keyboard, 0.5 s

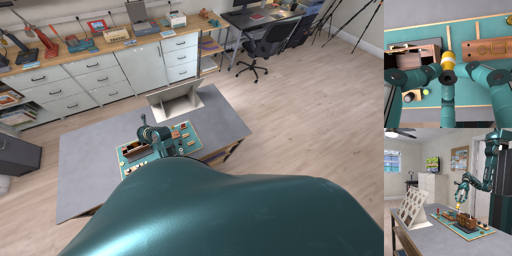R -246 670 324, -23 92 32, 94 29 -16, 18, tips 0 -17 152, 15 9 151, -15 9 153. Base. Camera 858, 0 87 50, 100 0 0

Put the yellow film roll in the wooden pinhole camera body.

> a46 f10 s6 k16 q7 l12 x15
